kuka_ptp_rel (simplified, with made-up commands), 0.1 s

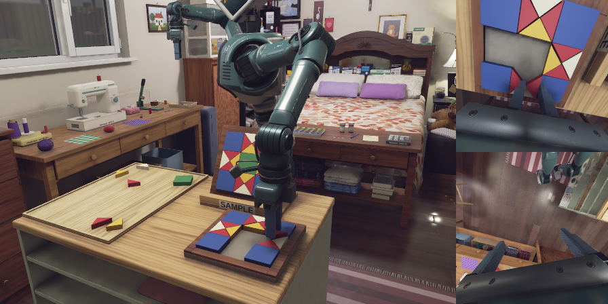R joints -8 122 32 111 -52 97 -145, 343 -330 380, 0 0 -100, 0 100 0, 110. L joints 60 119 -108 79 -61 51 -83, 60 711 47, 0 0 -100, -50 -87 0, 27. Torso joints 458. Base. Camera 181 1415 461, -3 -95 -31, -100 4 -3

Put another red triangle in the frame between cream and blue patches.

L: PTP_REL {A1 0.10, A2 0.07, A3 -0.38, A4 0.07, A5 0.10, A6 -0.29, A7 -0.17}
L: GRIP(20.9)
